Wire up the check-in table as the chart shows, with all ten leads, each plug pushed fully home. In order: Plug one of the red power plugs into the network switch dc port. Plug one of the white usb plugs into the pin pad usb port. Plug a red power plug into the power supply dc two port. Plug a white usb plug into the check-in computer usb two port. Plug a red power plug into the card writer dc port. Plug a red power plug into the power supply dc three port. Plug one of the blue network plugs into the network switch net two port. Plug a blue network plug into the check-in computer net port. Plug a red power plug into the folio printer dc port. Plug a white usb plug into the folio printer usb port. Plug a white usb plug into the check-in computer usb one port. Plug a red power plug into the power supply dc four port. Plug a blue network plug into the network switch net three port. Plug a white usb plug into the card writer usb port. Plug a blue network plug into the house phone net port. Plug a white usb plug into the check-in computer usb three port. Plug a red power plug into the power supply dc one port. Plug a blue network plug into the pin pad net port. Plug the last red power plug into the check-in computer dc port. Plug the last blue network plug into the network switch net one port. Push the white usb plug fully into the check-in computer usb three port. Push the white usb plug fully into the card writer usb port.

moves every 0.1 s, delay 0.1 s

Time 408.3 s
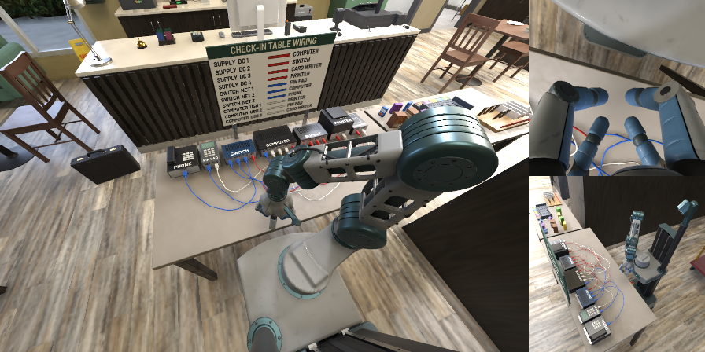C554 R515658314500600500401500516037t500472657i528500657m500528657r472500657e567547293 E483554

R503503497500498500500
hold
hold
hold
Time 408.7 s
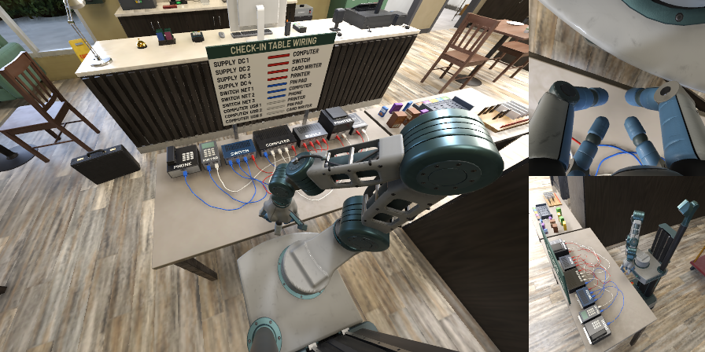C554 R516659312500600500401500512037t500472657i528500657m500528657r472500657e567547292 E483554

hold
R503500513500502500500t500502499i497500499m500498499r503500499
R507501527500504500500t500508497i488500495m500489496r512500495
R511502541500506500500t500503499i495500498m500496499r505500498e490502503
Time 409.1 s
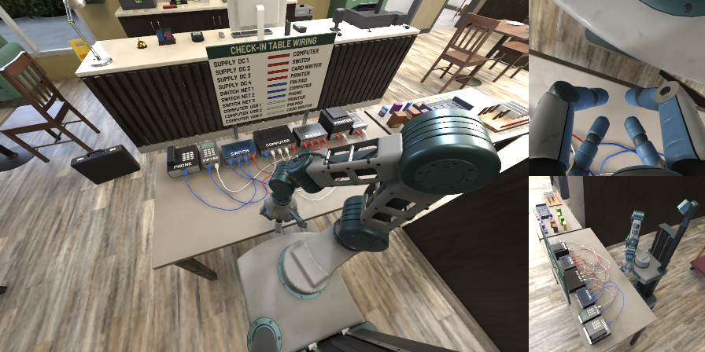C554 R518659318500600500401500515032t500475656i525500656m500525656r475500656e566547293 E483554

R514502549500507500500t500508497i487500495m500488495r512500495e487503508
R516502556500508500500t500499501i501500501m500501501r499500501
R516502561501509500500t500504498i493500497m500493497r507500497
R516503562501509500500t500495503i509500504m500507504r492500504
